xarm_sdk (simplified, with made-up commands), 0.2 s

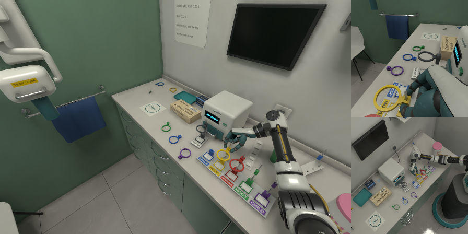R 499 -277 120, -37 48 -80, 76 64 4, 9, tips 15 29 124, 15 64 126, 7 43 68, -10 41 61, -22 40 55. Base. Camera 77 -7 669, 77 -2 -64, -3 -100 0
arm.set_servo_cartesian([498.8, -276.9, 120.3, 177.3, -37.1, 131.7])
arm.set_gripper_position(82)
arm.move_thumb(15.4, 29.0, 124.3)
arm.move_index(15.2, 63.5, 125.8)
arm.move_middle(6.8, 43.0, 68.1)
arm.move_ring(-10.3, 41.4, 60.6)
arm.move_little(-21.6, 40.1, 55.0)
base.move(0.0, 0.0, 0.0)

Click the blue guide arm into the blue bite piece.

arm.set_servo_cartesian([498.1, -277.0, 129.4, 177.3, -37.1, 131.7])
arm.set_gripper_position(75)
arm.move_thumb(15.3, 29.8, 124.3)
arm.move_index(15.4, 63.3, 125.8)
arm.move_middle(6.8, 41.7, 70.7)
arm.move_ring(-10.3, 41.4, 62.5)
arm.move_little(-21.4, 40.2, 57.4)
base.move(-0.1, 0.0, 0.0)
